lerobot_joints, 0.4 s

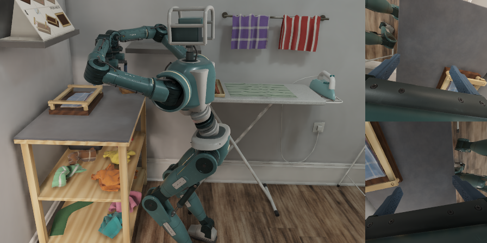R joints 127 14 -109 82 -55 87 134, 463 -33 219, 2 0 -100, -96 -30 -2, 110. L joints 112 35 -85 102 111 -103 -2, 416 123 220, 3 0 -100, 95 30 2, 110. Torso joints 295. Base. Camera -397 1448 660, 27 -88 -39, -95 -31 3
{"right_j1.pos": 126.6, "right_j2.pos": 14.5, "right_j3.pos": -108.8, "right_j4.pos": 82.0, "right_j5.pos": -54.9, "right_j6.pos": 87.3, "right_j7.pos": 133.7, "right_grip.pos": 100, "left_j1.pos": 112.3, "left_j2.pos": 35.1, "left_j3.pos": -84.9, "left_j4.pos": 101.8, "left_j5.pos": 110.7, "left_j6.pos": -102.5, "left_j7.pos": -2.4, "left_grip.pos": 100, "t1.pos": 294.8, "forward.pos": 0.0, "left.pos": 0.0, "turn_left.pos": 0.0}

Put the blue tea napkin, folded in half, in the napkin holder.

{"right_j1.pos": 126.6, "right_j2.pos": 14.2, "right_j3.pos": -108.4, "right_j4.pos": 82.0, "right_j5.pos": -53.8, "right_j6.pos": 88.2, "right_j7.pos": 134.1, "right_grip.pos": 100, "left_j1.pos": 112.2, "left_j2.pos": 35.6, "left_j3.pos": -84.5, "left_j4.pos": 102.4, "left_j5.pos": 111.9, "left_j6.pos": -103.1, "left_j7.pos": -2.0, "left_grip.pos": 100, "t1.pos": 294.7, "forward.pos": 0.0, "left.pos": 0.0, "turn_left.pos": 0.0}
